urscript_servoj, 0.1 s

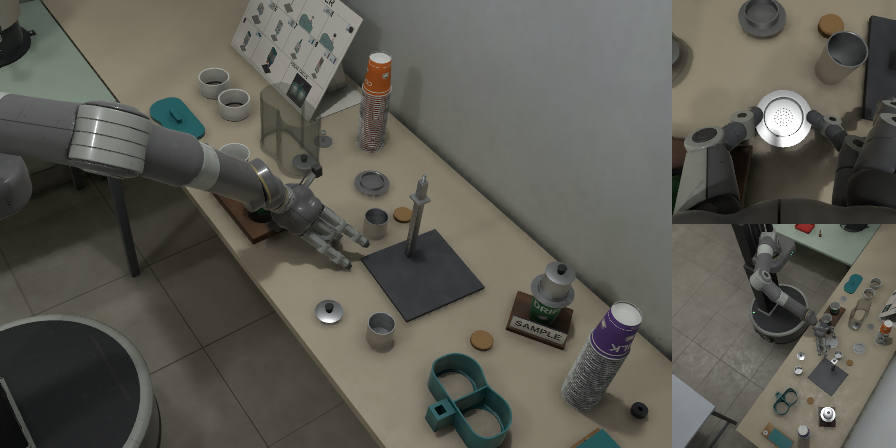R joints 65 72 44 100 40 -14 -4, 696 -257 27, 64 3 -76, 5 -100 0, 60, tips 0 -41 176, 30 120 161, 0 42 178, -30 120 161. Torso joints 789. Base. Camera 2 -1152 1217, 44 53 -73, 81 -58 6
servoj([1.1271, 1.2553, 0.7643, 1.7471, 0.6968, -0.2495, -0.0669])
rq_move(155)
set_thumb([0.000, -0.041, 0.176])
set_index([0.030, 0.120, 0.161])
set_middle([0.000, 0.042, 0.178])
set_ring([-0.030, 0.120, 0.161])
set_torso([0.789])
set_base([0.000, 0.000, 0.0000])

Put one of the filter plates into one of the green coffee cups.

servoj([1.1209, 1.2112, 0.7589, 1.7679, 0.7148, -0.2384, -0.0583])
rq_move(179)
set_thumb([0.000, -0.037, 0.175])
set_index([0.030, 0.113, 0.167])
set_middle([0.000, 0.035, 0.177])
set_ring([-0.030, 0.112, 0.167])
